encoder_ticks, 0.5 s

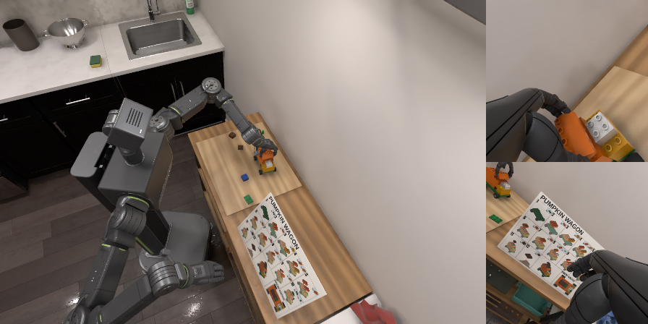R joints 125 99 -92 131 -78 81 -170, 360 -339 1152, 0 0 -100, 91 42 0, 81, tips 13 -10 103, 18 89 104, 3 90 105, -11 90 102, -24 88 86. L joints 96 60 -111 108 50 -64 82, 554 299 951, 0 -1 -100, -93 -36 1, 58, tips 13 -4 105, 20 -75 105, 5 -75 105, -8 -35 47, -18 -35 43. Torso joints 740. Base. Camera 480 -497 2068, -4 55 -83, 99 10 2
3466,3180,1000,3536,1156,2969,112,81,13,-10,103,18,89,104,3,90,105,-11,90,102,-24,88,86,3142,2735,789,3275,2621,1317,2986,58,13,-4,105,20,-75,105,5,-75,105,-8,-35,47,-18,-35,43,740,0,0,2048

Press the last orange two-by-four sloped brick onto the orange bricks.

3466,3179,999,3535,1155,2968,112,81,13,-10,103,18,89,104,3,90,105,-11,90,102,-24,88,86,3120,2731,786,3265,2602,1333,2998,43,14,-26,102,19,-63,105,5,-65,104,-8,-34,48,-18,-35,43,740,0,0,2048
